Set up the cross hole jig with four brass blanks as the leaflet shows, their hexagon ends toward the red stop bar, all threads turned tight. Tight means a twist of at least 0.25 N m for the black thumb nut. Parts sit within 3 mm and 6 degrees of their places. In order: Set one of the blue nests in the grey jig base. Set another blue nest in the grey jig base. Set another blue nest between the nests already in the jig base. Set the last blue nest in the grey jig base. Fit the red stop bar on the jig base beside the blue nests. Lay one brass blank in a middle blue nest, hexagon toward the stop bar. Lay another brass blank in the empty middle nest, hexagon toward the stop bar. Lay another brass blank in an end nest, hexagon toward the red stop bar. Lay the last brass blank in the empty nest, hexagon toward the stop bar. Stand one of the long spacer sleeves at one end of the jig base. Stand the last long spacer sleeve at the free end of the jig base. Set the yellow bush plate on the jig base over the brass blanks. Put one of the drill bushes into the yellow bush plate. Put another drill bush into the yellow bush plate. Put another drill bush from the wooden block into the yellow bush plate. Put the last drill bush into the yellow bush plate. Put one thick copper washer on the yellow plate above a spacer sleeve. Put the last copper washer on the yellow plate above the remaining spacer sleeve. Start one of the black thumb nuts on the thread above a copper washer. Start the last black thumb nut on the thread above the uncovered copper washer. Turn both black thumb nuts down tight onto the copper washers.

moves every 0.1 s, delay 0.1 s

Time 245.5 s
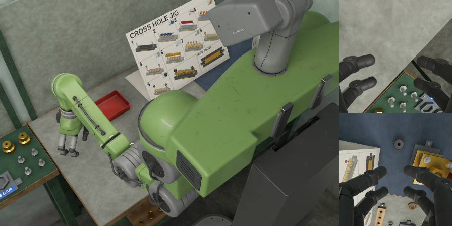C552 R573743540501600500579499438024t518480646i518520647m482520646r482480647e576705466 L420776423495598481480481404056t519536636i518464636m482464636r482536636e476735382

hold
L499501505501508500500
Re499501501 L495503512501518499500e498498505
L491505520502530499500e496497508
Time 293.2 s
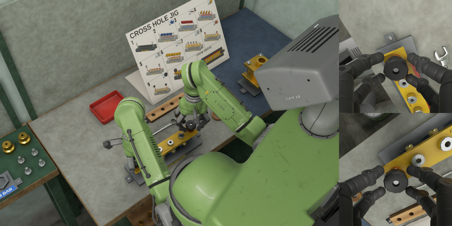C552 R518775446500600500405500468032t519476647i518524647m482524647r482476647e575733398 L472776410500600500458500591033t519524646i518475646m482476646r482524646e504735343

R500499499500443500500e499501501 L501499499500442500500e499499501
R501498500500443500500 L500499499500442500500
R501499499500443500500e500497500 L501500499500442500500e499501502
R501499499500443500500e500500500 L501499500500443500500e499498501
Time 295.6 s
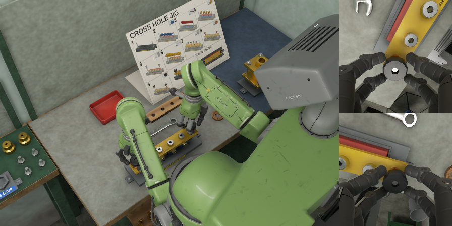C552 R518776446500600500556500583022t519481647i518519647m482519647r482481647e576725397 L472776410500600500590500457025t519520646i518479646m482480646r482520646e503741345

R501500499501522500500t500503500i500499500r500503500 L501500499500522500500t499496498i500509497m500509497r500491497
R501499499501541500500t500507497i500490496m500490496r500511496 L501500499500542500500t499489495i500518492m500518492r500482492
R501500499500550500500t500514494i500480491m500480491r500520491 L501499499501551500500t500486494i500522490m500521490r500479490
R501499500500553500500t500518491i500473487m500473487r500526487 L502499500501552500500t500486494i500523490m500522490r500480491
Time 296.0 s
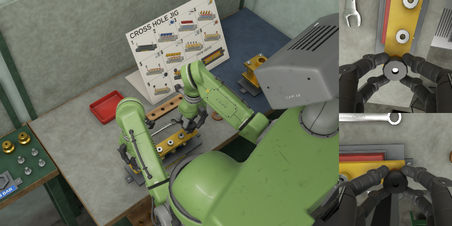C552 R518776446501600500584499554016t519484647i518516647m482516646r482484647e576727397 L471776410500600500566500425017t518516645i518483645m482485645r482514645e504739345

R501498500500553500500 L502498500500552500500i500522490m500521490r500481491
R501498499500553501500i500475488m500476488 L502498499500553500500
R501498500501553500500 L502498499500553500500
R501498500501553500500 L502498499500553500500
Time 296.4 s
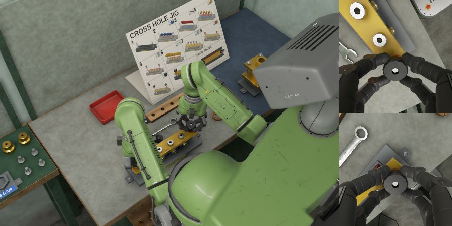C552 R518776446500600500595500469013t520486646i518514646m482514646r482485646e575732398 L471776410500600500484500401016t519515645i518484645m482486645r482513645e504735343

R501498500500553500500 L502498499500553500500
R501498500500553500500 L502498499500553500500
R501498500500553500500 L502498498500553500500
R501498500501553500500 L502497498500552500500
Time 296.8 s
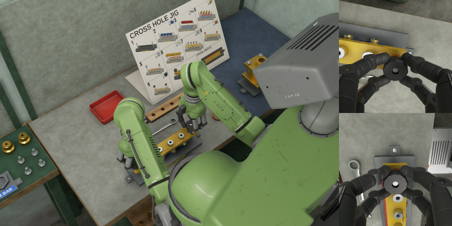C552 R518776446500600499553499416013t520486646i518514646m482514646r482486646e575735398 L471776410500600500425500434015t519516645i518484645m482486645r482513645e505733343

R501497500501553500500 L502497498500552500500
R501497500500553500500 L502497498501553500500
R501497500500552500500 L501497498501553500500
R501497500500552500500 L501497498500553500500
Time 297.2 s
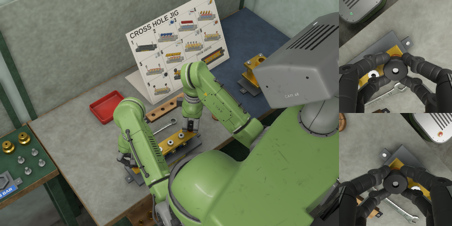C552 R518776446500600499468499405013t520486646i518515646m482514646r482486646e573740399 L472776410501600500401501517015t519516645i518484645m482486645r482514645e505728342

R501497500501553500500 L501497498500552501500
R501497500501553500500 L501497498500552500500e500495500
R501497499500553500500 L501497498500553500500
R501497499500553500500 L500497498500553500500e499499501
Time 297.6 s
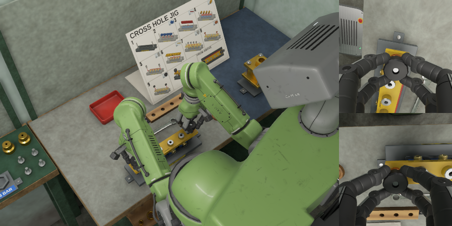C552 R518776446500600500415500447013t520486646i518515646m482514646r482486646e573742399 L472776410501600499434501575015t519516645i518484645m482486645r482514645e505726342

R501497499500552500500 L500497498501553500500
R501497499500552500500 L500496498501553500500e499500501
R501497499500553500500 L500497499500553500500e499501502
R501497499500554500500 L500497499500553500500
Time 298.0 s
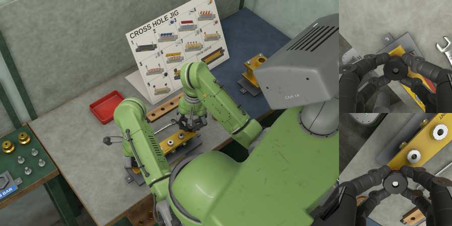C552 R518776446500600500402500521013t520486646i518515646m482514646r482486646e573741399 L472776410500600500507500600015t519516645i518484645m482486645r482514645e505726341

R501497499500553500500 L500496499500553500500e499499501
R501497499500552500500 L500496499501552500500e499501501
R501497499500553500500 L500496499501553500500e499501501
R501496499501550500500 L501496500500549501500
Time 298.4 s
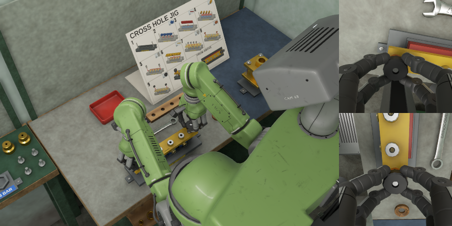C552 R518776446500600500446500584013t520486646i518514646m482514646r482486646e573741399 L472776410500600500575500566015t519516645i518484645m482486645r482514645e505726341

R501496499501531500500 L501496500500531501500m500519491
R501497499500511500500 L501496500500512500500
Re504483497
R501496499500500501500
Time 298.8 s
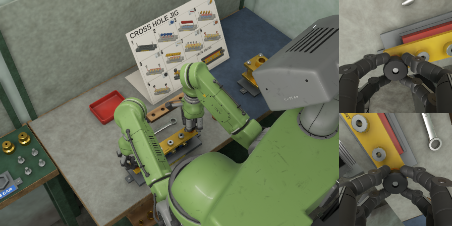C552 R518776446501600500481500598013t520486646i518514646m482514646r482486646e573741399 L472776410500600499594500533015t519516645i518484645m482486645r482514645e506725341

Re503482498
hold
Rt499512495i501481491m501482492r501518492 Lt499490496i500516494m500515494r500486494
Rt500504499i500493498m500493498r500506498 Lt500497499i500506498m500505498r500495498
Rt500499500i500501500m500501500r500499500 L501495500t500501500i500499500m500499500r500501500
R501496499i500501500m500501500 Lt500501500r500501500
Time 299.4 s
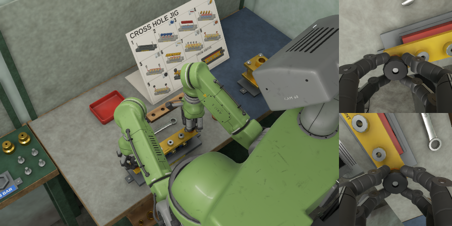C552 R518776446500600500481500598015t520484647i518515647m482515646r482484647e573741399 L472776410500600499594500533017t519517645i518483646m482485646r482515645e506725341

R501497499500496500500t500499499i500501499m500501499r500499499e500493500 L501496500501496500500t500501500i500499500m500499500r500501500e499500502
R501499499500477499500t500498499i500502499m500502499r500499499 L501498499500476500500t500502499i500498499m500499499r500501499e499507502
R501500499500456500500t500494500i500506500m500505500r500495500 L501500499500455500500t500503499i500497499m500498499r500502499
R501500499500445500500t499492500i500507500m500508500r500493500 L501501499500445500500t500502500
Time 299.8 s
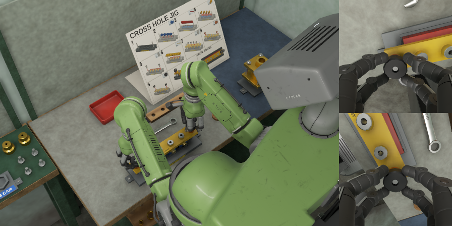C552 R518775446500600500459500591021t520482646i518519646m482518646r482481646e574738399 L472775410500600500584500554022t519519645i518481645m482482646r482517645e505727342

R501500499500443500500t499495501m500507501 L501500499500443500500r500502500
R501499499500443500500i500502500m500503500r500497500 L501499499500443500500m500498500r500502500
R501499499500443500500 L500499499500443500500t500501501i500498501m500497501r500504501
R501499499500444500500 L500500499500443500500t500502501m500497501
